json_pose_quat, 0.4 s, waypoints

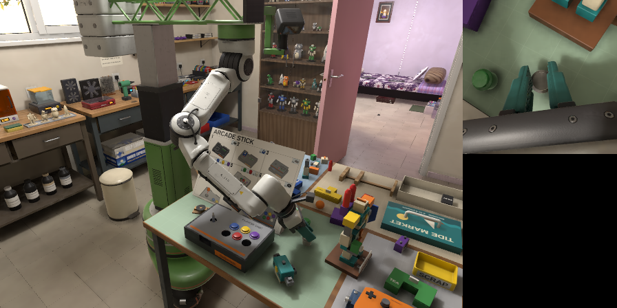R 750 -261 43, 55 32 -77, 50 -86 0, 24. Base. Camera 903 -1016 686, -46 78 -43, 86 50 -1
{"arm": {"position": [0.750, -0.261, 0.043], "rotation": [0.089, -0.909, -0.246, -0.324], "gripper": 0.024}, "base": [0.000, 0.000, 0.000]}

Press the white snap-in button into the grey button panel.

{"arm": {"position": [0.749, -0.262, 0.058], "rotation": [0.087, -0.910, -0.242, -0.325], "gripper": 0.000}}
